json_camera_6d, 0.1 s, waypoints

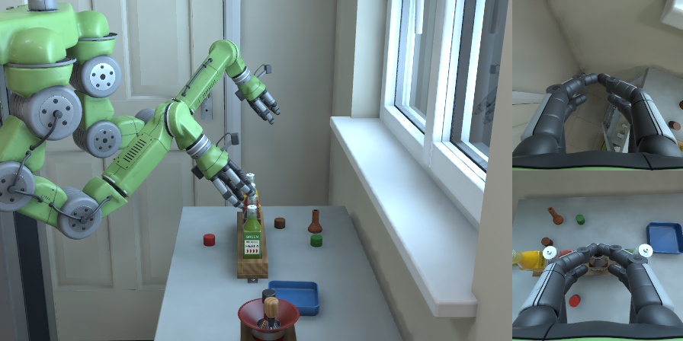R -27 60 1547, 66 70 26, 3 33 -94, 0, tips 19 -5 146, 18 6 145, -18 24 146, -18 -24 146. L 48 -175 2008, 56 68 48, 38 30 -87, 0, tips 18 6 145, 18 -7 145, -18 -24 147, -18 24 147. Base. Camera 719, 1 -95 -32
{"right": {"position": [-0.027, 0.060, 1.547], "rotation": [0.751, -0.631, -0.197, 0.029, 0.329, -0.944], "gripper": 0.000, "thumb": [0.019, -0.005, 0.146], "index": [0.018, 0.006, 0.145], "middle": [-0.018, 0.024, 0.146], "ring": [-0.018, -0.024, 0.146]}, "left": {"position": [0.048, -0.175, 2.008], "rotation": [0.734, -0.673, 0.092, 0.384, 0.299, -0.873], "gripper": 0.000, "thumb": [0.018, 0.006, 0.145], "index": [0.018, -0.007, 0.145], "middle": [-0.018, -0.024, 0.147], "ring": [-0.018, 0.024, 0.147]}, "base": [0.000, 0.000, 0.000]}

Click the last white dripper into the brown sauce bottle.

{"right": {"position": [-0.027, 0.072, 1.550], "rotation": [0.772, -0.607, -0.188, 0.021, 0.320, -0.947], "gripper": 0.000, "thumb": [0.014, 0.003, 0.142], "index": [0.018, -0.004, 0.143], "middle": [-0.018, 0.023, 0.146], "ring": [-0.018, -0.024, 0.146]}, "left": {"position": [0.050, -0.175, 2.007], "rotation": [0.736, -0.672, 0.089, 0.381, 0.302, -0.874], "gripper": 0.001, "thumb": [0.019, 0.004, 0.144], "index": [0.018, -0.005, 0.144], "middle": [-0.018, -0.024, 0.147], "ring": [-0.018, 0.024, 0.146]}, "base": [0.000, 0.000, 0.001]}
